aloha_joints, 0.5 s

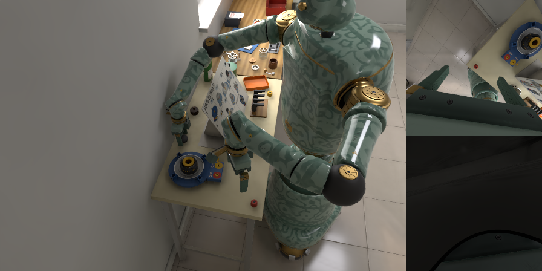R joints 84 25 -115 61 -104 66 -131, 559 -226 16, -1 0 -100, -49 -87 0, 66. L joints 106 51 -95 114 130 -109 97, 448 226 288, 0 0 -100, 0 -100 0, 110. Torso joints 308. Base. Camera 643 772 1102, -12 -67 -74, -96 26 -7
[1.857, 0.896, -1.654, 1.985, 2.272, -1.897, 1.693, 1.00, 1.465, 0.440, -2.015, 1.068, -1.818, 1.158, -2.287, 0.60, 0.308, 0.000, 0.000, 0.000]

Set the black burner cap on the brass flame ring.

[1.857, 0.897, -1.653, 1.985, 2.272, -1.897, 1.693, 1.00, 1.466, 0.440, -2.017, 1.072, -1.824, 1.154, -2.278, 0.16, 0.308, 0.000, 0.000, 0.000]
